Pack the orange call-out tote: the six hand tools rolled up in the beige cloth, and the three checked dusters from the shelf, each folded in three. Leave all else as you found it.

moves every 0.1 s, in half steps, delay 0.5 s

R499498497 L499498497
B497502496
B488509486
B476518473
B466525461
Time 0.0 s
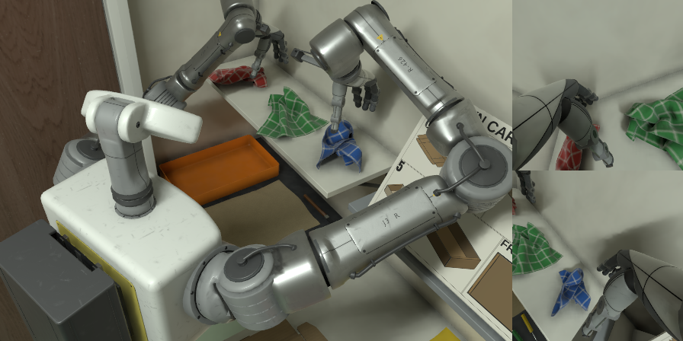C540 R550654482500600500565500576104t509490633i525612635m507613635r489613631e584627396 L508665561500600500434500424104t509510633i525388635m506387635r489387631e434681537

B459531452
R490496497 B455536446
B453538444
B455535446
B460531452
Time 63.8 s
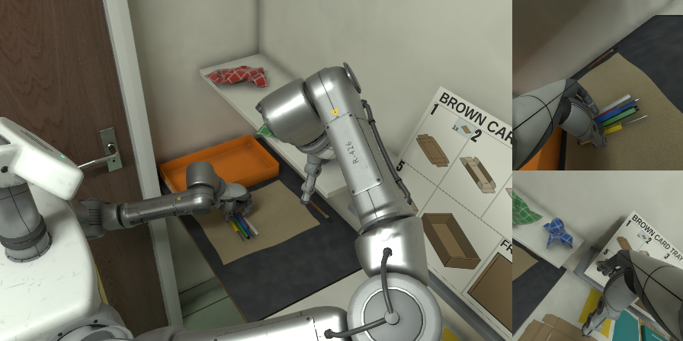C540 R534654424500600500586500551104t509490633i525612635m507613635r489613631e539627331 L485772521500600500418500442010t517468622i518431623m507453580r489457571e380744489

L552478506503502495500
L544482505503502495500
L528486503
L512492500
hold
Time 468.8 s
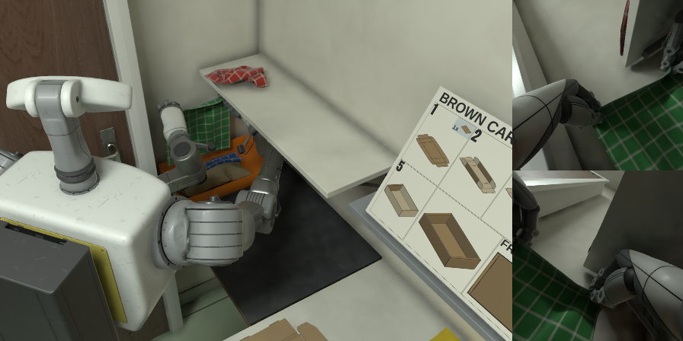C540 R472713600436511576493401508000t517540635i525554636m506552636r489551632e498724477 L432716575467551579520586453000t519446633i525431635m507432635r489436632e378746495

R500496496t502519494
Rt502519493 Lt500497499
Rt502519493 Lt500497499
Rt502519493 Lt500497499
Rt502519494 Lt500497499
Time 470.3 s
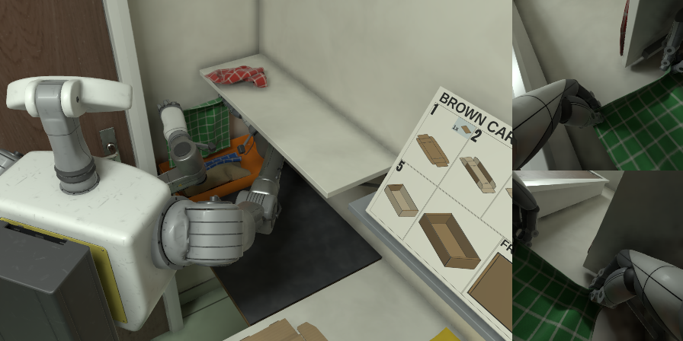C540 R472713600436511576493401508000t517540635i525554636m506552636r489551632e498724476 L432716575467551579520586453000t519446633i525431635m507432635r489436632e378746495

Rt502519494 Lt500497499
Rt502519493 Lt500497499
Rt502519493 Lt500497499
Rt502519493 Lt500497499
Rt502519494 Lt500497499
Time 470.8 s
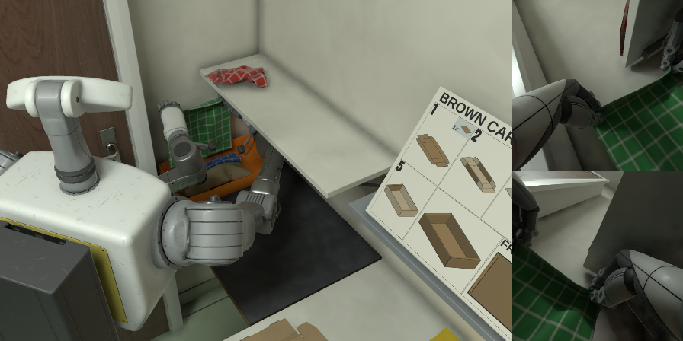C540 R472713600436511576493401508000t517540635i525554636m506552636r489551632e498724476 L432716575467551579520586453000t519446633i525431635m507432635r489436632e378746495

Rt502519494 Lt500497499
Rt502519493 Lt500497499
Rt502519493 Lt500497499
Rt502519493 Lt500497499
Rt502519494 Lt500497499
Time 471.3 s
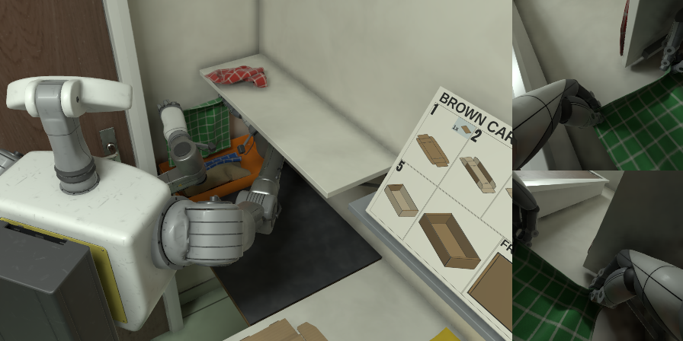C540 R472713600436511576493401508000t517540635i525554636m506552636r489551632e498724476 L432716575467551579520586453000t519446633i525431635m507432635r489436632e378746495

Rt502519494 Lt500498499
Rt502519493
Rt502519493
Rt502519493 Lt500497499
Rt502519494 Lt500497499
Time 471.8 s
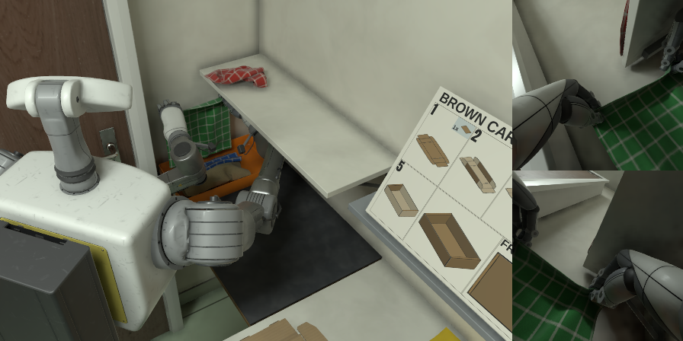C540 R472713600436511576493401508000t517540635i525554636m506552636r489551632e498724476 L432716575467551579520586453000t519446633i525431635m507432635r489436632e378746495

Rt502519494 Lt500497499
Rt502519493 Lt500497499
Rt502519493 Lt500497499
R499500497t502519493 L499502497t500497499
R500504496498500499500t502519494 L499506497t500497499
R499508495498502496500t502519494 L499510497498500499500t500497499
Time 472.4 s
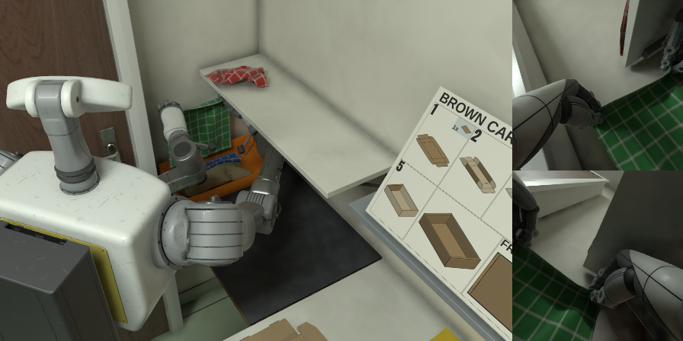C540 R472713600436511576493401508000t517540635i525554636m506552636r489551632e498724476 L432716575467551579520586453000t519446633i525431635m507432635r489436632e378746495

R500510496498502496500t502519493 L501512498t500497499
R500510496497502498500t502519493 L502512497t500497499
R500512496495504497500t502519493 L500514496t500497499
R499512495496504495500t502519494 L499512497498500499500t500498499
R500506493498504496500t502519494 L499508497
R501504491497504498500t502519494 L501506494
R504504489497504498500t502519493e510510487 L504504489498500499500t500497499
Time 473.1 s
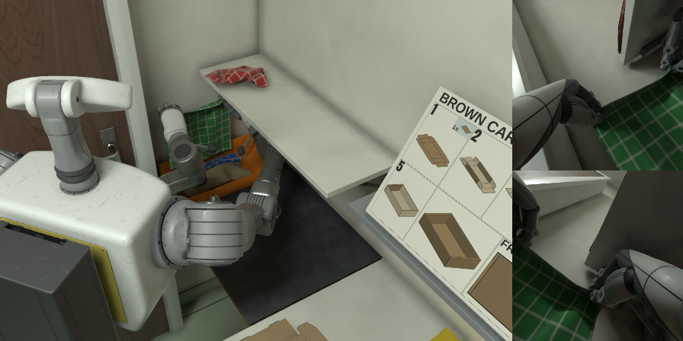C540 R473716600437513576491401510000t517540635i525554636m506552636r489551632e498726475 L432719575467552579520585452000t519446633i525431635m507432635r489436632e378747493

R507502485497504498500t502519493 L507502485t500497499
R509500482498506499500t502519493 L508500484t500497499
R508500479498506499500t502519494 L509500482498500499500t500497499
R507500481499504497500t502519494 L510502480t500497499
R509502482498502496500t502519494 L511502481498500499500t500497499
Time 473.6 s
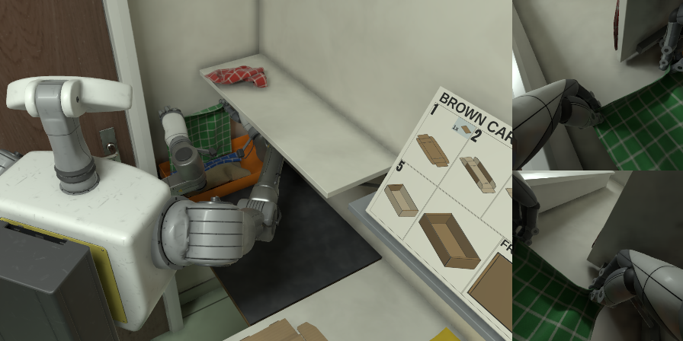C540 R473719599440518578489402514000t517540635i525554636m506553636r489551632e498729473 L432722575467553578520585451000t519446633i525431635m507432635r489436632e378748492

R509502482497500498500t502519493 L510504483498500499500t500497499
R510502480497500498500t502519493 L509504482497500498500t500497499
R510504480497500498500t502519494 L509504482497500498500t500497499
R510504480495500497500t502519494 L509504482496500500500t500497499e508500498
R509502482496500495500t502519494 L509504482494500499500t500498499
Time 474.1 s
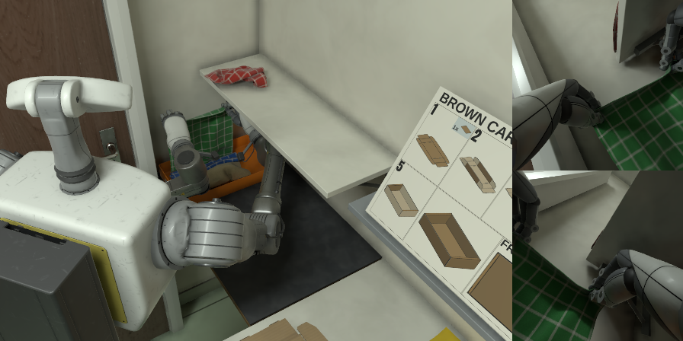C540 R475720595443521580488402517000t517540635i525554636m506553636r489551632e501734466 L435723570468554577521584450000t519446633i525431635m507432635r489436632e380749490

R509504482496500495500t502519493 L509504482
R509506482495498497500t502519493 L509506482497500498500
R511504481493500496500t502519494 L510506480497500498500t500497499
R510504480494500494500t502519494 L510506480497500498500t500497499
R510506480494500494500t502519494e531498484 L510508480497500498500t500497499
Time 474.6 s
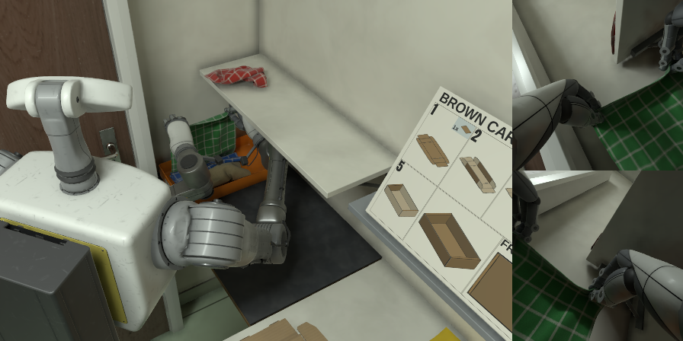C540 R478721591444525579486403521000t517540635i525554636m506553636r489551632e505738461 L438725566468557576522582447000t519446633i525431635m507432635r489436632e382750488

R506506483493500496500t502519493 L509508482497500498500t500497499
R505504484493500496500t502519494 L507506485497500498500t500497499
R504504486t502519494 L504504489t500497499
R503502490497500498500t502519494 L502502492498500499500t500497499
Rt502519494 Lt500497499
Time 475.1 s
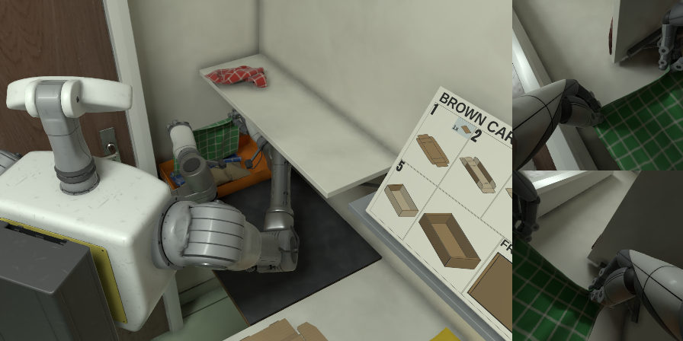C540 R481724586445532577481405526000t517540636i525554636m506553636r489551632e513739455 L441727561470561574523580444000t519446633i525431635m507432635r489436632e386751484

Rt502519494 Lt500497499
Rt502519494 Lt500498499
Rt502519494
Rt502519493
Rt502519493 Lt500497499
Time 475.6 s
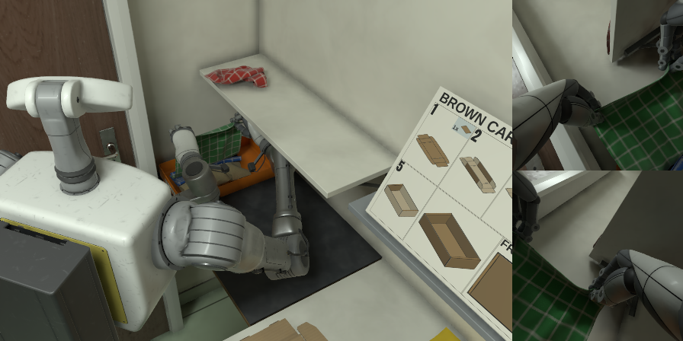C540 R483726583446537576479407531000t517540636i525554636m506553636r489551632e517739452 L442729558470563572524578442000t519446633i525431635m507432635r489436632e387752482

R496498500t502519493 Lt500497499
Rt502519494 Lt500497499
Rt502519494 Lt500497499
Rt502519494 Lt500497499
Rt502519494 Lt500497499
Rt502519493 Lt500497499
Rt502519493 Lt500497499
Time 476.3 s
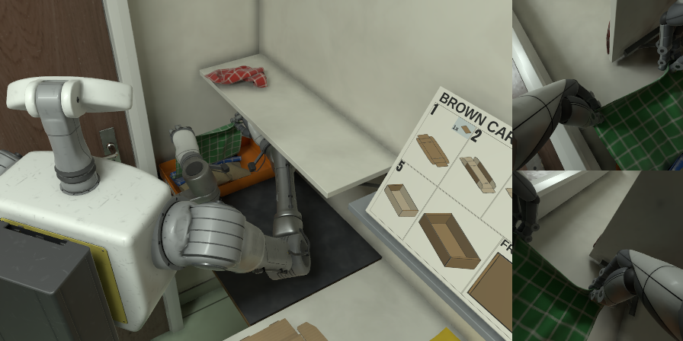C540 R482726583446537576479407531000t517540635i525554636m506553636r489551632e517739452 L442729558470563572524578442000t519446633i525431635m507432635r489436632e387752482

Rt502519493 Lt500497499
Rt502519494 Lt500498499
Rt502519494
Rt502519494
Rt502519494 Lt500497499
Rt502519493 Lt500497499
Rt502519493 Lt500497499
Rt502519494 Lt500497499
Rt502519494 Lt500497499
R499500497t502519494 L499500497t500497499
R500504496498500496500t502519493 L500504496498500499500t500497499
R501508494494502494500t502519493 L501510491496500500500t500497499
R502510492494502494500t502519494 L502512489496500500500t500497499
R502514492491502495500t502519494 L502514492497500498500t500498499
R501512494491502495500t502519494 L501514494495500497500
R499512497492500493500t502519493 L499514497495500497500
R496512500491500492500t502519493 L497514501495500497500t500497499
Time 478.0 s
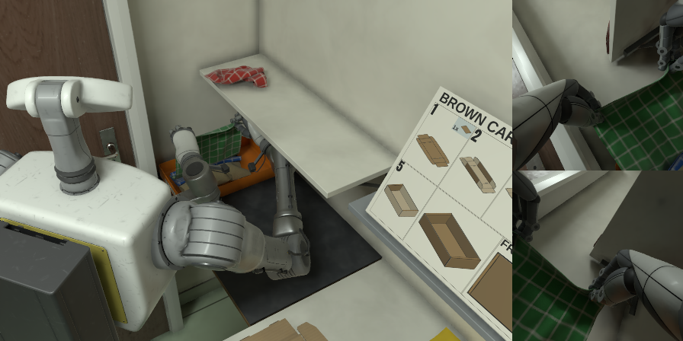C540 R482727583447539575477408532000t517540636i525554636m506553636r489551632e519739451 L443730557471564571524577441000t519446633i525431635m507432635r489436632e387752481

R493512503490500494500t502519494 L495514504495500497500t500497499
R493512508491500492500t502519494 L491512507495500497500t500497499
R492512509489500491500t502519494 L490512508497500498500t500497499
R491512511489500491500t502519493 L489514510497500498500t500497499
R491510511491502492500t502519493 L491514511494500499500t500497499
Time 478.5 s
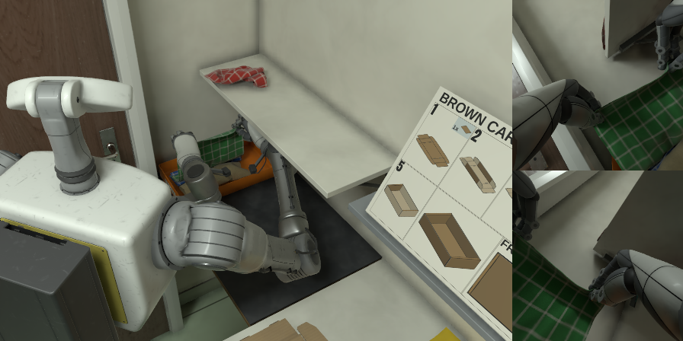C540 R483731582450547573473412539000t517540636i525554636m506553636r489551632e524737450 L443734556472567568526574438000t519446633i525431635m507432635r489436632e388753479

R488510512490502494500t502519493e507478520 L491512511494500499500t500497499
R488510512491500495500t502519494e504480521 L491510511495500497500t500497499
R490510513492500493500t502519494 L488512512495500497500t500498499
R490512513492500493500t502519494 L488514512495500497500e492498509
R487510513492500493500t502519493 L489512514497500498500
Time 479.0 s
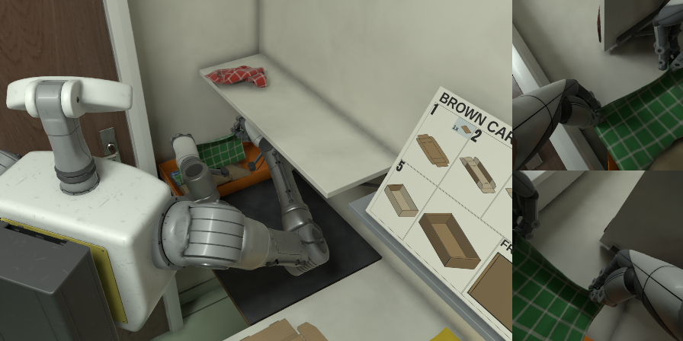C540 R482735584453557568468418547000t517540636i525555636m506553636r489551632e527732453 L442738558473570566527571435000t519446633i525431635m507432635r489436632e387753478

R487512513492500493500t502519493 L489512514495500497500t500497499
R487510513494500494500t502519493 L489512514495500497500t500497499
R489510514493502496500t502519494 L489512514495500497500t500497499
R487510513491502495500t502519494 L488510512495500497500t500497499
R487510513492500493500t502519494 L488510512494500499500t500497499
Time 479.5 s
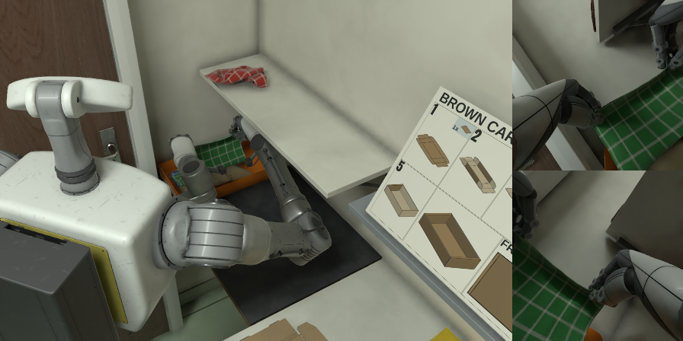C540 R480739588457564563464423553000t517540636i525554636m506553636r489551632e528728458 L440742562474574562529567431000t519446633i525431635m507432635r489436632e386753479

R490510513492500493500t502519493 L490512513494500499500t500497499
R490512513491500492500t502519493 L489512514495500497500t500497499
R487510513491500492500t502519493 L490512513495500497500t500497499
R488510512492500493500t502519494 L490512513497500498500t500497499
R491508511491502495500t502519494 L491510511497500498500t500498499
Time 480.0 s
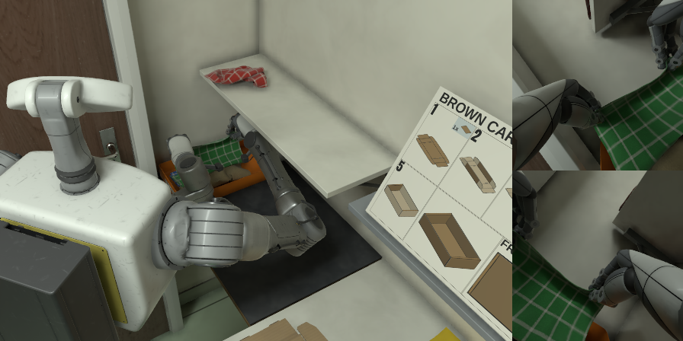C540 R477743592460571558460430559000t517540636i525554636m506553636r489551632e524725464 L437746566476578558530562428000t519446633i525431635m507432635r489436632e384753480

R492508509491502495500t502519494 L492508509497500498500
R491506507494500494500t502519493 L493506508497500498500
R493502503t502519493 L495504504t500497499
R497500501t502519493 Lt500497499
Rt502519494 Lt500497499
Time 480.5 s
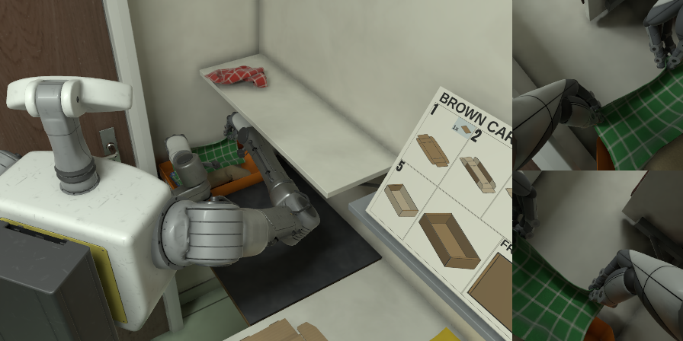C540 R475747596465578552456437564000t517540635i525554636m506553636r489551632e520721469 L435750570478581554531558425000t519446633i525431635m507432635r489436632e384753481

Rt502519494 Lt500497499
Rt502519494 Lt500497499
Rt502519493 Lt500497499
Rt502519493 Lt500497499
Rt502519493 Lt500497499
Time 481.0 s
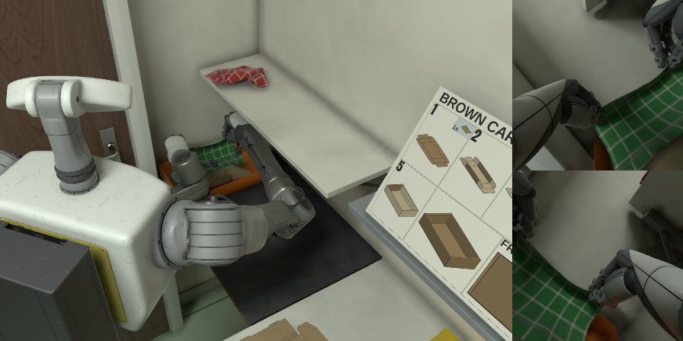C540 R474749598467581549454441567000t517540635i525554636m506553636r489551632e519720472 L434752572478583552532556424000t519446633i525431635m507432635r489436632e383753481

Rt502519494 Lt500498499
Rt502519494
Rt502519494
Rt502519493 Lt500497499
Rt502519493 Lt500497499
Rt502519493 Lt500497499
Rt502519494 Lt500497499
Rt502519494 Lt500497499
Rt502519494 Lt500497499
Rt502519493 Lt500497499
Rt502519493 Lt500497499
Rt502519493 Lt500497499
Rt502519494 Lt500498499
Rt502519494
Rt502519494
Rt502519493 Lt500497499
Rt502519493 Lt500497499
Rt502519493 Lt500497499
Rt502519494 Lt500497499
Rt502519494 Lt500497499
Rt502519494 Lt500497499
Rt502519493 Lt500497499
Rt502519493 Lt500497499
Rt502519493 Lt500498499
Rt502519494
R498498499t502519494 L498498499
R496498502498500499500t502519494 L496498502498500499500t500497499
R491496507497502498500t502519493 L494498506497500498500t500497499
R488496512495502497500t502519493 L493498508497500498500t500497499
R487496513495502497500t502519493 L493498508497500498500t500497499
R487496513496502495500t502519494 L493500508497500498500t500497499e491494518
R489496510496502495500t502519494 L493500508496500500500t500497499e486490524
R490496508t502519494 L494498506t500497499e487490522
R494496506498500499500t502519493 L495496504498500499500t500497499e490492517
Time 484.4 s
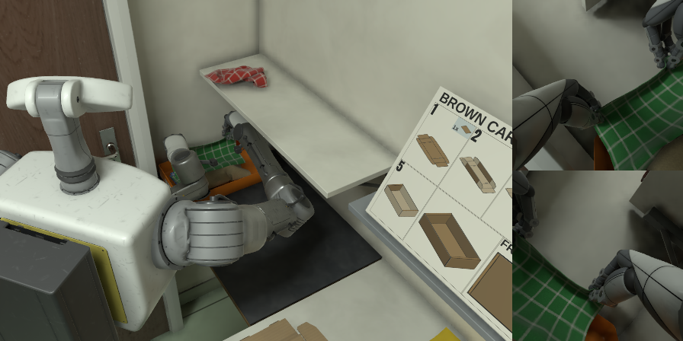C540 R473749599468582547454443568000t517540635i525554636m506553636r489551632e517718474 L434752573479584551533555423000t519446633i525431635m507432635r489436632e383753481

Rt502519493 Lt500497499
Rt502519493 Lt500498499
Rt502519494 Lt500498499
Rt502519494
Rt502519494 Lt500497499
